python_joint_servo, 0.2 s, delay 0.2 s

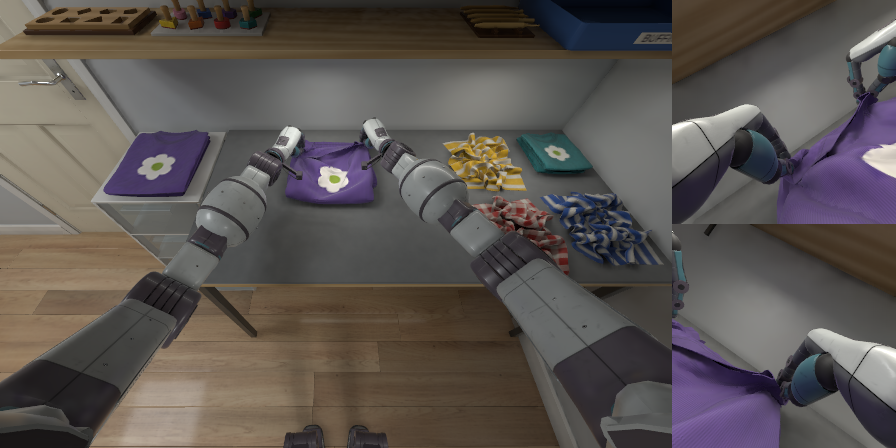R joints 61 19 -47 56 -13 -11 57, 1010 -111 851, 63 16 -76, 74 19 65, 0, tips 19 54 152, 31 61 154, 5 63 155. L joints 51 18 -32 68 10 -15 22, 963 134 850, 62 -16 -77, -75 18 -64, 0, tips 25 -49 154, 27 -70 154, 10 -64 156. Torso joints 523. Base. Head 0 54. Camera 156 0 1487, 58 0 -81, 0 -100 0
right.servo_j([1.071, 0.328, -0.821, 0.978, -0.229, -0.186, 1.002])
right.gripper.move(0.000)
right.move_thumb(0.019, 0.054, 0.152)
right.move_index(0.031, 0.061, 0.154)
right.move_middle(0.005, 0.063, 0.155)
left.servo_j([0.887, 0.320, -0.551, 1.179, 0.179, -0.264, 0.382])
left.gripper.move(0.000)
left.move_thumb(0.025, -0.049, 0.154)
left.move_index(0.027, -0.070, 0.154)
left.move_middle(0.010, -0.064, 0.156)
torso.move(0.523)
base.move(0.000, 0.000, 0.000)
head.move(0.000, 0.948)

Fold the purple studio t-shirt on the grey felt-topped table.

right.servo_j([1.079, 0.321, -0.821, 0.960, -0.229, -0.177, 1.000])
right.gripper.move(0.018)
right.move_thumb(0.021, 0.035, 0.153)
right.move_index(0.031, 0.080, 0.156)
right.move_middle(0.005, 0.086, 0.156)
left.servo_j([0.896, 0.317, -0.554, 1.164, 0.182, -0.257, 0.380])
left.gripper.move(0.018)
left.move_thumb(0.022, -0.035, 0.153)
left.move_index(0.030, -0.084, 0.155)
left.move_middle(0.006, -0.083, 0.155)
head.move(0.000, 0.947)
